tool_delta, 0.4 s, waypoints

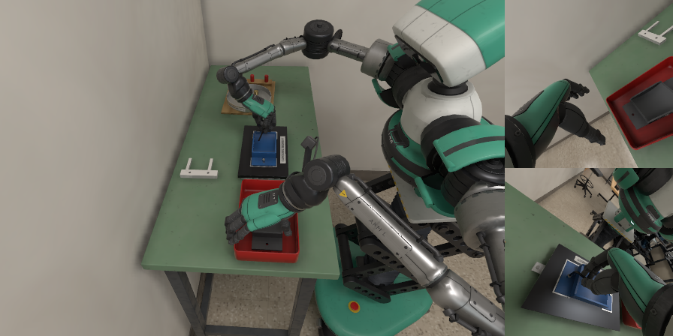R 28 617 809, 2 100 -3, 98 -3 -18, 0, tips 16 40 125, 24 56 125, 7 54 126, -10 43 56, -22 42 51. L 8 527 344, 0 100 0, 100 0 -8, 96, tips 15 10 124, 21 -102 125, 4 -104 125, -12 -104 121, -28 -102 104. Base. Camera 695, -1 71 71, 100 2 0

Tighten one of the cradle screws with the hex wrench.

R498502503500500500499t501516495i498493497m499492495r500500500l500500500 L500500500t500501500i500499500m500501500r500500500l500498500 B500500500
